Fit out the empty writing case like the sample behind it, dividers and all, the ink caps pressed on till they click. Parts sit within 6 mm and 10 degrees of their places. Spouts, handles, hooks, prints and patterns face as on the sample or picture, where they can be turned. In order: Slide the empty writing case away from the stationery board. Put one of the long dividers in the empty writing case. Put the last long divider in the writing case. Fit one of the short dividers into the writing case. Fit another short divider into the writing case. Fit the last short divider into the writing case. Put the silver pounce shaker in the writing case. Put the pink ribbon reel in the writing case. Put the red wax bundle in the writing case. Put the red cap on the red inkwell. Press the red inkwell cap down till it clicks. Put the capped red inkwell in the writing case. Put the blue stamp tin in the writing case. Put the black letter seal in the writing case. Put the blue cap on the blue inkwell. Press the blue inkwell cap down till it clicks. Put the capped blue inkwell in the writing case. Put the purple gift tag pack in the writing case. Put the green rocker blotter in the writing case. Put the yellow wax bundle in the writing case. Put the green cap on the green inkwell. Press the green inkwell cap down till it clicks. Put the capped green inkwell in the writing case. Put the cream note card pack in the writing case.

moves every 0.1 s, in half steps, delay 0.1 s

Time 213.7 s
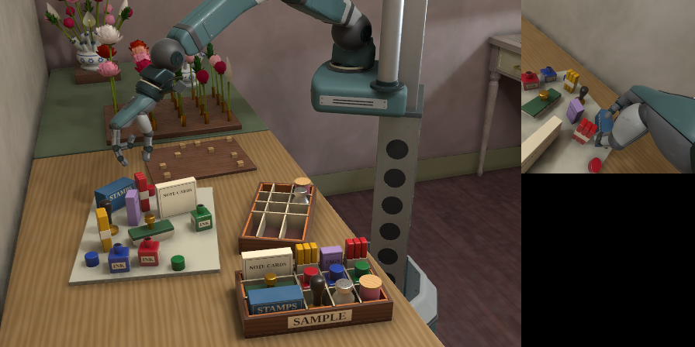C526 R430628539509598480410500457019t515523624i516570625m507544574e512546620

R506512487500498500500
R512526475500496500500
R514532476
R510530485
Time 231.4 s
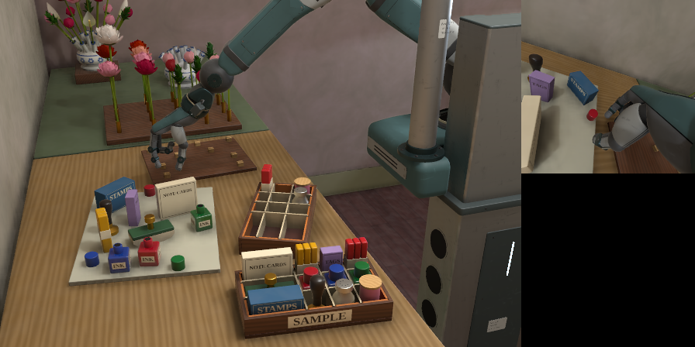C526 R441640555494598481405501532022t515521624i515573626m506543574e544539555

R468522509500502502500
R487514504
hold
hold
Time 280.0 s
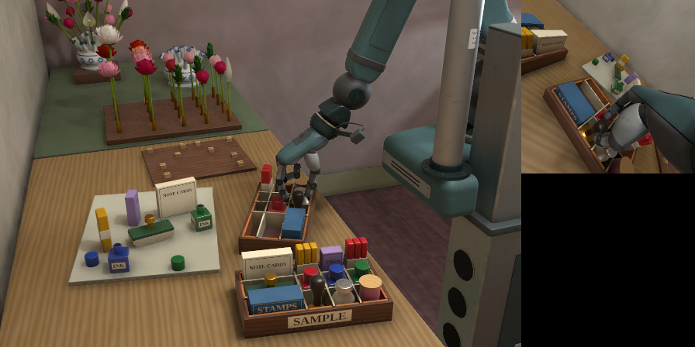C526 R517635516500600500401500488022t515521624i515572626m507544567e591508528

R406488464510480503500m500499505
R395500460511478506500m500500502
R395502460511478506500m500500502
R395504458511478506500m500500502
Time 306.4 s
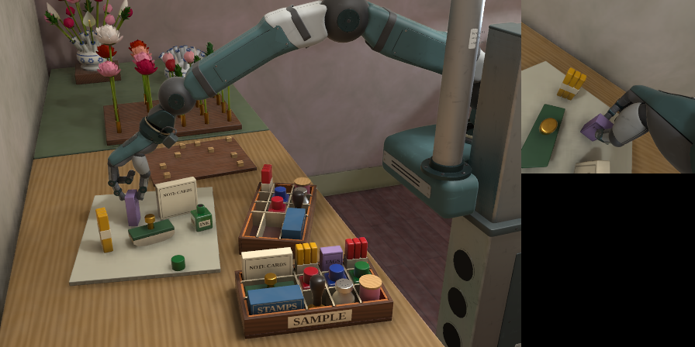C526 R431640519500600497400500500008t515531625i515565625m507543574e540552528

Rt500502499i500498499
Rt501505498i501494498m500500499
Rt501509497i501491497m500500497
Rt501511497i501490498
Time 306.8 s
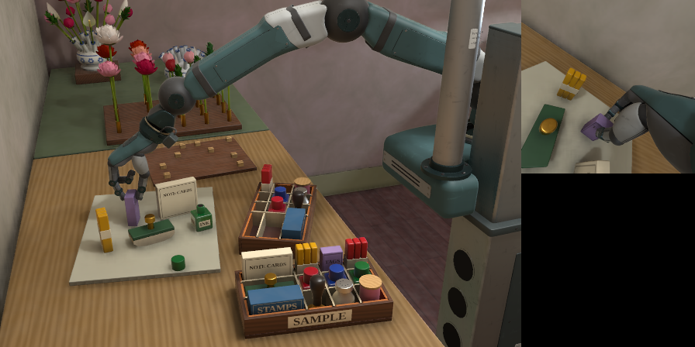C526 R431640519500600497400500500006t515532624i515563625m507543574e540552528

Rm500500497
Rm500500497
Ri502491497m500500497
Rm500500497
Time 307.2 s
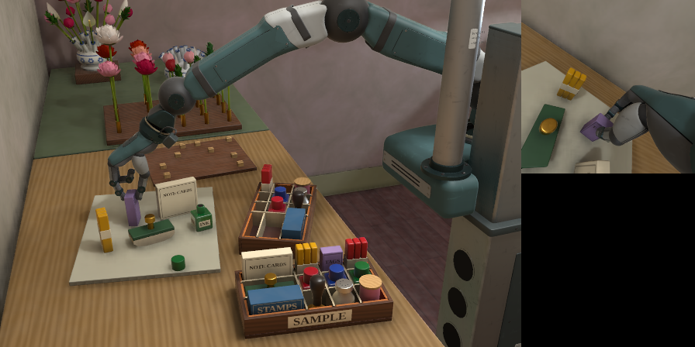C526 R431640519500600497400500500006t515533624i515563625m507544570e540552528

hold
R500494500m500500497
R500472500
R502444500m500500497
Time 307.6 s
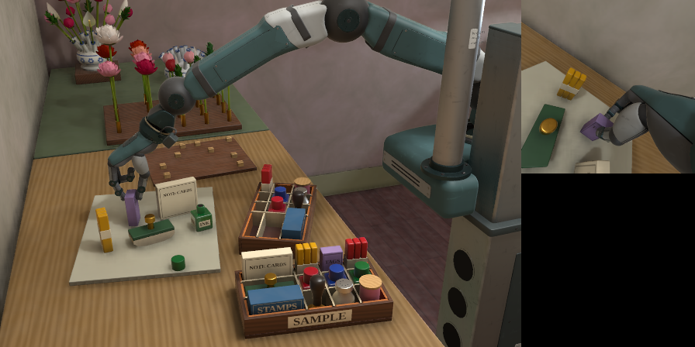C526 R431639519500600497400500500006t515533624i516563625m507544566e541551528

R508420501
R520410503498502500500
R547422509498504500500m500501498
R577444514498504500500
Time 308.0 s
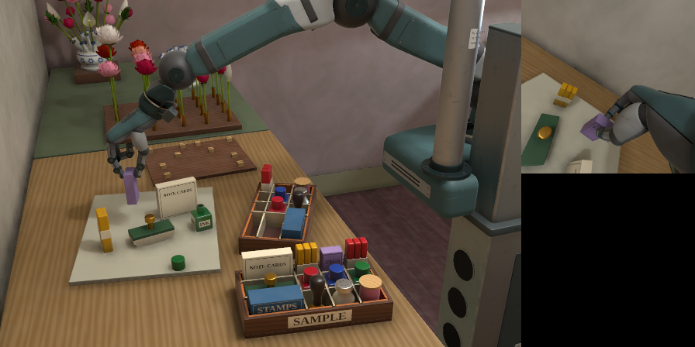C526 R434622520500600496400500501006t515533624i516563625m507544564e548539529

R596466519498506500500
R602482519498506500500
R604494520498506498500
R606496520498506498500
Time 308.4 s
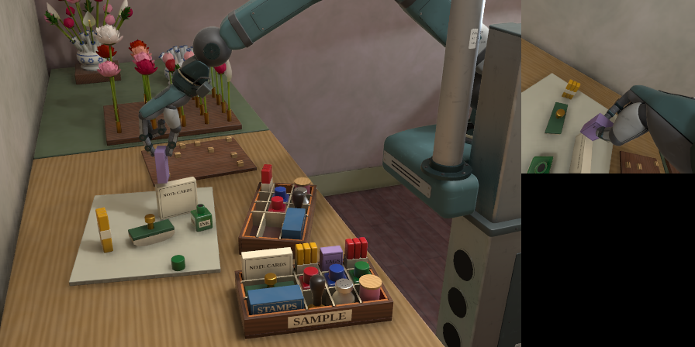C526 R454616523499600494400499505006t515533624i516563625m507545562e564522531

R606496520498508498500
R606496520498508498500
R604496520498508498500
R604498522498508498500
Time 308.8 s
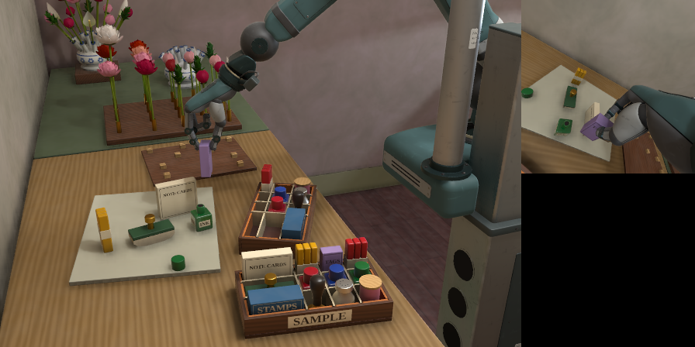C526 R477615527499600492401500510006t515533624i516563625m507545562e581512532

R604506522498508498500
R596518519498508500500
R567540512498506500500
R535558507498504498500
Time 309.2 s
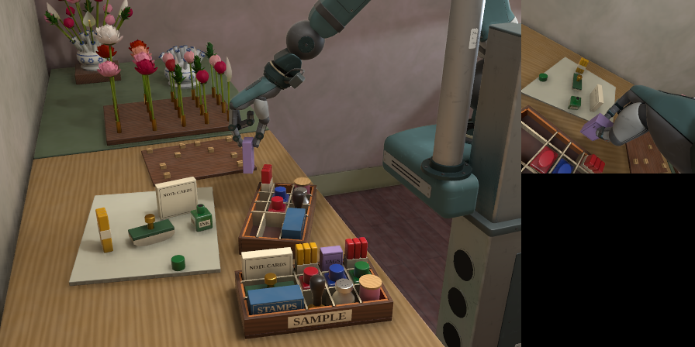C526 R498617531498600491401499516006t515533624i516563625m507545562e594507533

R512558504
R504544503
R502524502
hold
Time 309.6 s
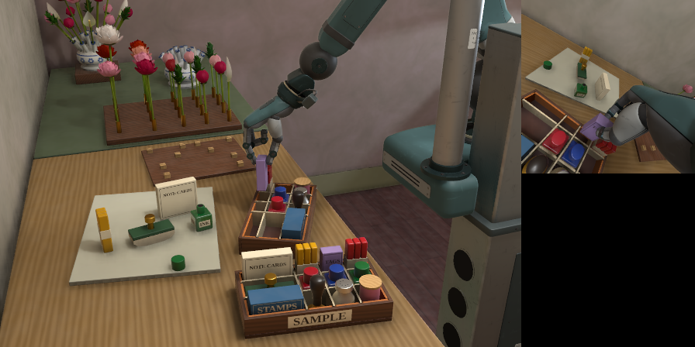C526 R500628531499600490401500517006t515533624i516563625m507545562e587509533

hold
Rt502510497
hold
R502504500498502500500t502508498i500493498
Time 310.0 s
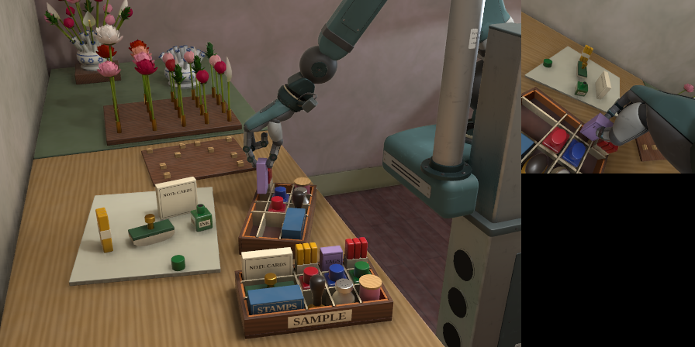C526 R500628531499600490401501517006t515533624i516563625m507545562e587509533

R504508501498504502500t501506498i500494498
R504510501498504502500m500500501
R502510500t501505499i501495499
R500512500
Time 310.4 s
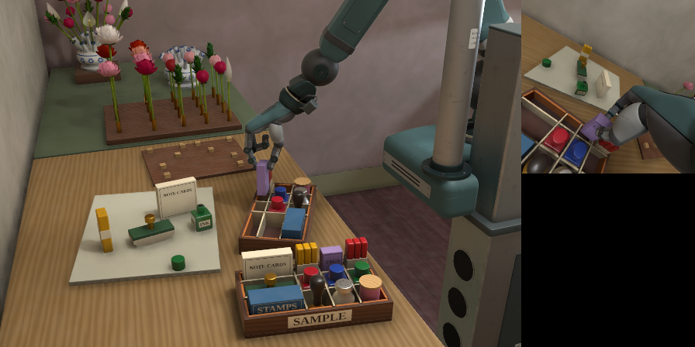C526 R501630532498599489402500519006t516533624i515563625m507545563e586510533

R500512500t500505499m500500501
R500512500m500500502
R500510500
R500510500t500504499
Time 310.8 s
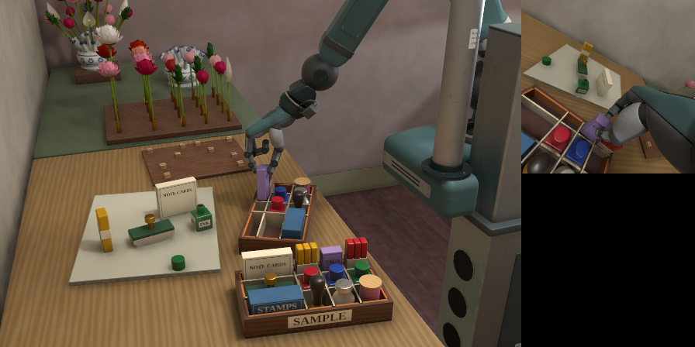C526 R501633532498599489402500519007t516533624i515564625m507544564e584511533

R500510500
R500512500
R500512498m500500501
R500510498
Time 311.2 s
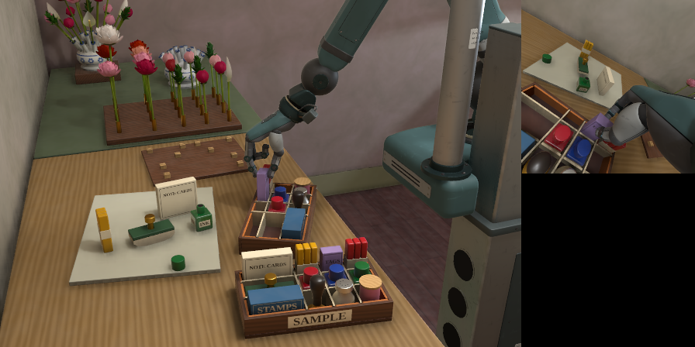C526 R501635531498599489402500519007t516533624i515564625m507544565e582512533

R500510498
R500512498500500500500
R500512498
R500510498
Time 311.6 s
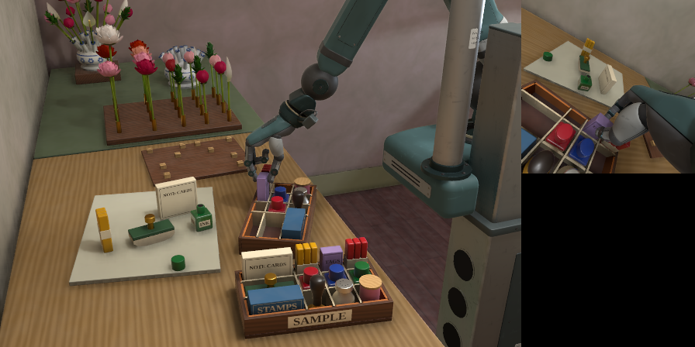C526 R501638531498599489402500519007t516533624i515564625m507544566e580513533

R500510498
R500512498
R500512498
hold
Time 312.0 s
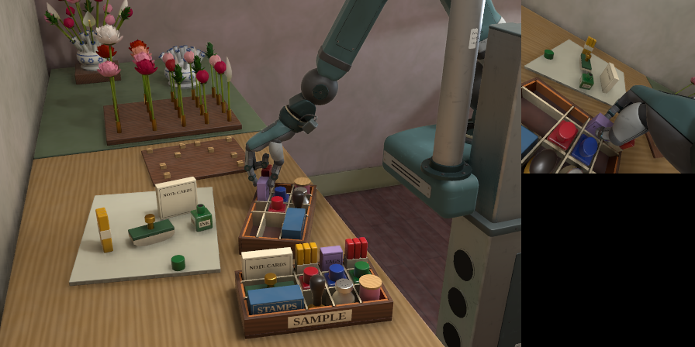C526 R501640531498599488402500519007t516533624i515564625m507544566e577514533

hold
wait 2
Rt500502499i500497499
Rt500501500i500499500
Rt500498500i500502500
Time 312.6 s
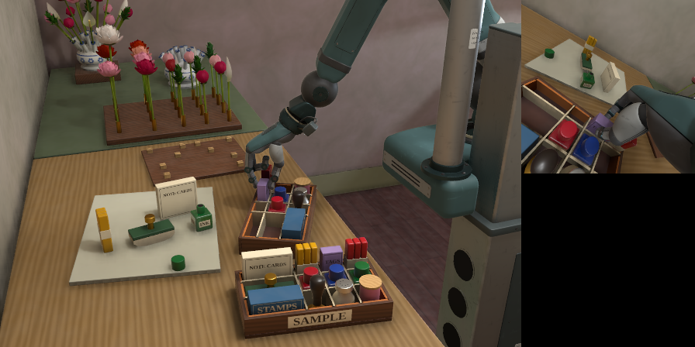C526 R501640530498599488402500519007t516532624i515563625m507544566e577514533

Rt500497500i500504500
hold
Rt500497500i500502500m500500501
R498488500t500494500i500503500m500499504
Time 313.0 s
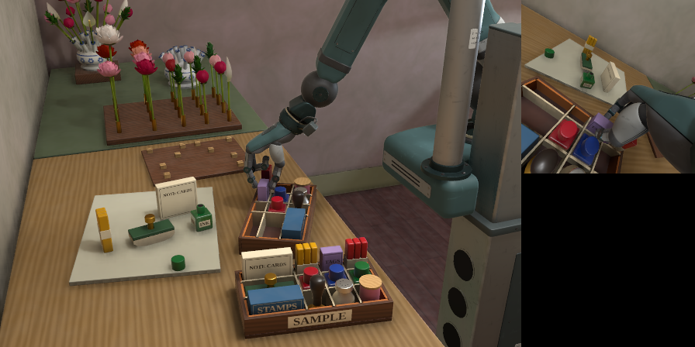C526 R501641531498599488402500519012t516529624i515567625m507544566e577514533

R494460499i500503500m499499505
R475450490498500502500m499500506
R439464475496498501500m500500502
R409486462m500500502
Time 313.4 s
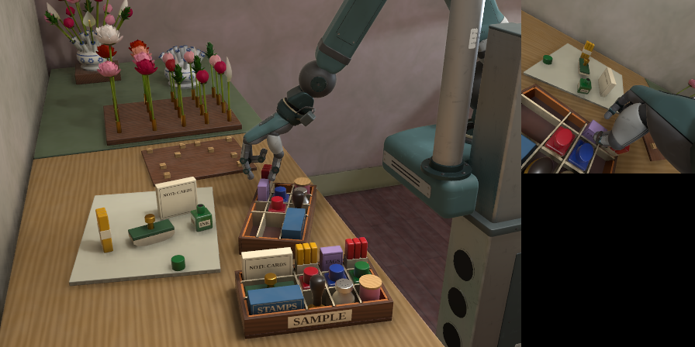C526 R497633529497599487402500519018t515524624i515570625m506544572e580512532

R395496456496496499500m500500502
R395498456496498501500
R398500454495498503500
R396500454495498503500m500500501
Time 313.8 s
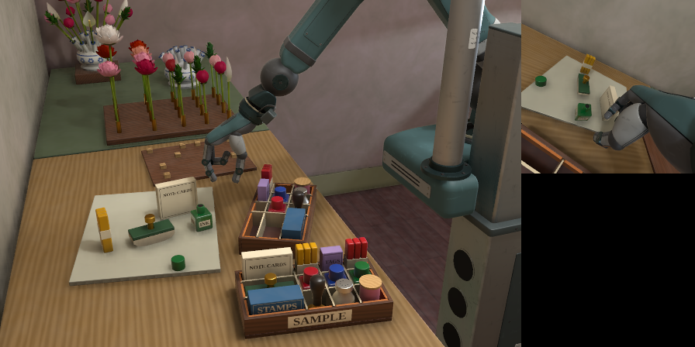C526 R475632520498599484401501517019t515524624i515570625m506543573e567521529

R396500454495500503500
R401500459495500503500
R411500462496500501500
R430504469496502501500
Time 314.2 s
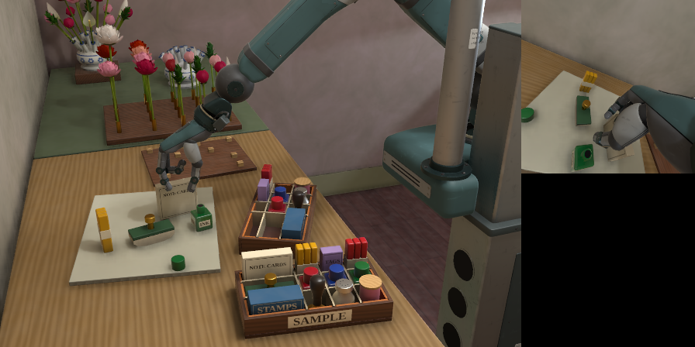C526 R453632511497598481401500516019t515523624i515570625m506543574e554532526

R452514481
R475516490
R491508495500500502500
hold
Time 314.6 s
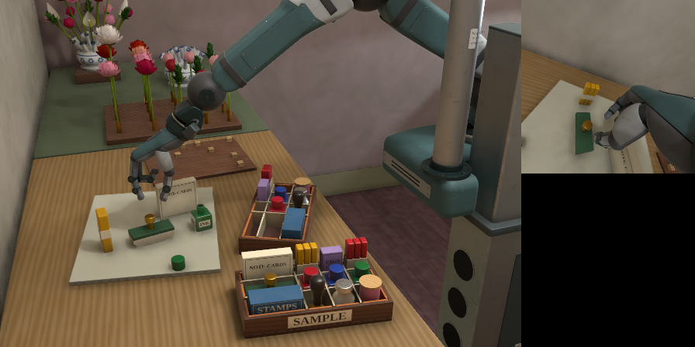C526 R444634507497598480401501516019t515523624i515570625m506543574e549538525

hold
hold
R498512486500498500500
R498526473500496500500
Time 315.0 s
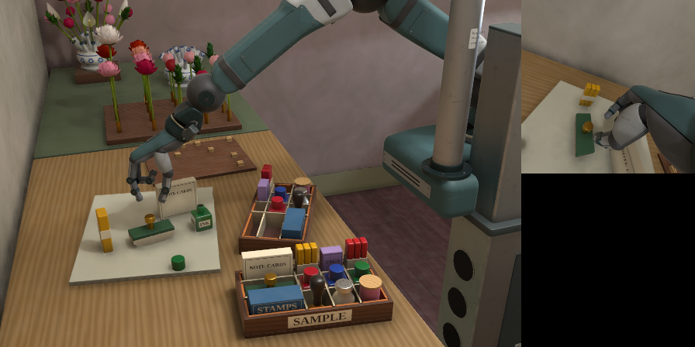C526 R444635506497598479401500516019t515523624i515570625m506543574e549538524

R498532475500496500500
R498532484
R499526492
R501522496
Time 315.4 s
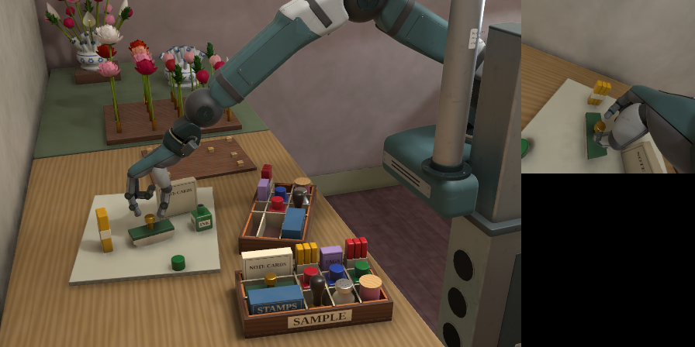C526 R443642502497598479401500514019t515523624i515570625m506543574e546542522

R500512500
hold
hold
Rt500505500i500496500
hold
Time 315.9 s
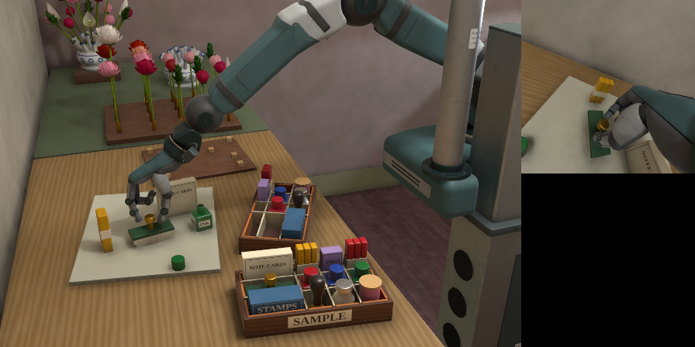C526 R443643502497598479401500514018t515524624i515570625m506543574e546543522

Rt500505500i500496500
Rt500505500i500496500
Ri500496500
Rt500504500i500496500
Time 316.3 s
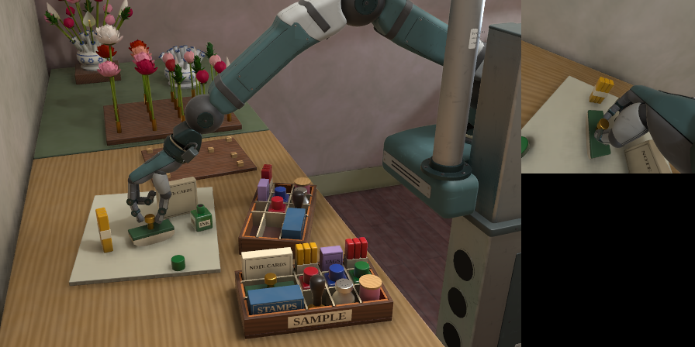C526 R443643502497598479401500514010t516530625i516565625m506543574e546543522

Rt500499500i500495500
Rt500502499i500499499
Rt500506498i500496498m500500499
Rt500511497i501493497m500500497
Rt500511497i501491498
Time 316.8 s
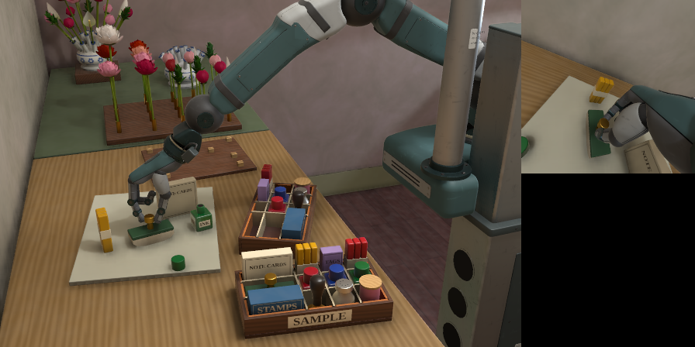C526 R443644502497598479401500514007t515531624i515563625m506544573e546543522

Rm500500497
Ri501491498m500500497
Rm500500497
Rt501510497m500500497
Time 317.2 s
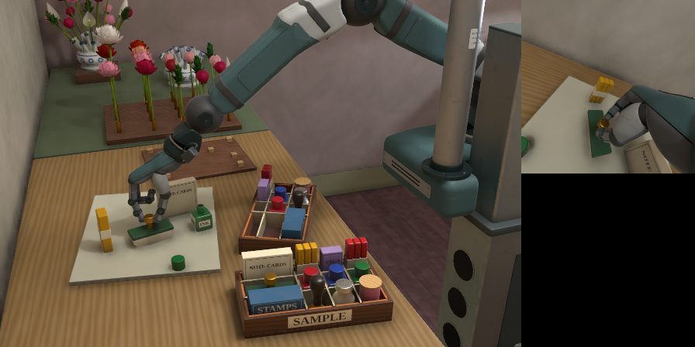C526 R443643502497598479401500514006t515532624i515563625m506544569e546543522

R500494500t501508498i501492498m500500497
R500472500t501506498i501494498m500500497
R502448500502498502500t501505499i501495499m500500497
R508440499509488505500t501504499i501496499m500501498
